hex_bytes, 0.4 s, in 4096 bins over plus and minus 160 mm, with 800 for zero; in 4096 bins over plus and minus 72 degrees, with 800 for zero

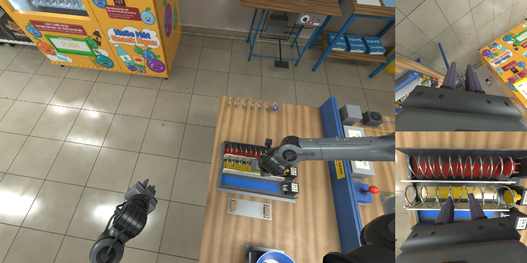R 274 840 243, 4 97 24, 100 -5 4, 36. L -184 719 130, -4 82 57, -63 -46 62, 24. Base. Camera 939, 0 90 44, 100 0 0

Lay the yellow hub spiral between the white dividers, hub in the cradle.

7ED8158707F17FE80BB09800800800800800800BEE800800800
